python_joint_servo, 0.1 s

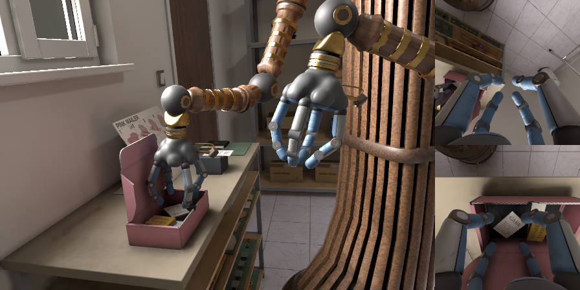R joints -15 22 -19 77 2 -95 19, 648 44 71, 9 -5 -99, 96 26 7, 87, tips 0 -53 179, 52 0 179, 0 53 179, -52 0 179. L joints -50 -36 54 143 26 -99 -29, 418 355 241, 31 1 -95, -67 71 -22, 36, tips 0 28 179, 28 0 179, 0 -28 178, -28 0 179. Torso joints 578. Base. Camera 735 966 454, -22 -94 -25, -96 25 -8
right.servo_j([-0.270, 0.387, -0.331, 1.346, 0.036, -1.660, 0.323])
right.gripper.move(0.087)
right.move_thumb(0.000, -0.053, 0.179)
right.move_index(0.052, 0.000, 0.179)
right.move_middle(0.000, 0.053, 0.179)
right.move_ring(-0.052, 0.000, 0.179)
left.servo_j([-0.880, -0.625, 0.938, 2.501, 0.448, -1.725, -0.504])
left.gripper.move(0.036)
left.move_thumb(0.000, 0.028, 0.179)
left.move_index(0.028, 0.000, 0.179)
left.move_middle(0.000, -0.028, 0.178)
left.move_ring(-0.028, 0.000, 0.179)
torso.move(0.578)
base.move(0.000, 0.000, 0.000)

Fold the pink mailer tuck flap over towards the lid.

right.servo_j([-0.248, 0.327, -0.353, 1.509, -0.037, -1.737, 0.300])
right.gripper.move(0.080)
right.move_thumb(0.000, -0.047, 0.179)
right.move_index(0.047, 0.000, 0.179)
right.move_middle(0.000, 0.048, 0.179)
right.move_ring(-0.047, 0.000, 0.179)
left.servo_j([-0.880, -0.625, 0.937, 2.501, 0.446, -1.725, -0.503])
left.move_thumb(0.000, 0.027, 0.179)
left.move_index(0.028, 0.000, 0.178)
left.move_ring(-0.028, 0.000, 0.178)
